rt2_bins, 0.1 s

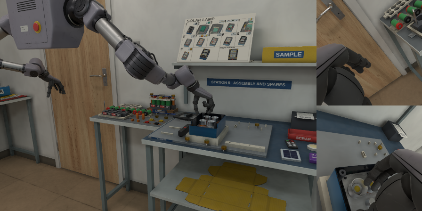R 384 -604 130, 0 1 -100, 68 -73 -1, 41, tips 15 18 124, 23 75 126, 5 75 126, -11 40 66, -27 38 59. L 275 360 178, 0 0 -100, -100 0 0, 96, tips 15 12 123, 26 -105 124, 5 -106 125, -16 -106 122, -40 -102 103. Base. Camera -752 -979 451, 85 47 -23, 48 -88 -3

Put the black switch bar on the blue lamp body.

0 127 130 128 129 128 142 145 128 128 128 128 128 128 128 128 128 128 128 128 128 128 128 128 128 128 128 128 128 0 128 128 128 128 128 128 128 128 128 128 128 128 128 128 128 128 128 128
